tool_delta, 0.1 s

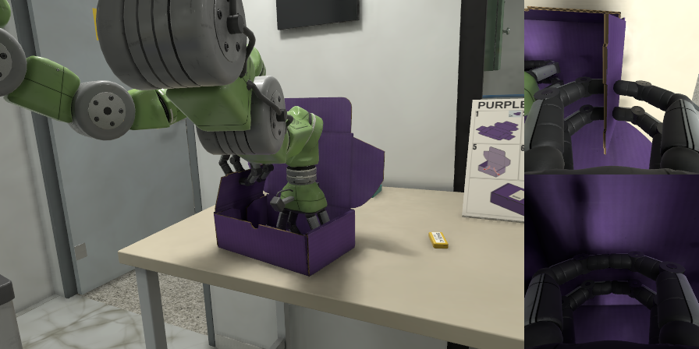R 67 355 822, 0 100 1, -76 -1 65, 0, tips 18 -7 127, 18 3 127, -18 5 128, -18 -6 127. L -50 228 909, -6 100 6, -75 -8 66, 0, tips 18 9 127, 18 -7 127, -18 -7 127, -18 9 126. Base. Camera 352, -1 22 97, 100 6 0

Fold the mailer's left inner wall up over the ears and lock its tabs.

R505497516501502500500t500512494i500480487m500479486r500521487 L498510507503500500500t500497499i500505498m500505498r500495498 B500500500
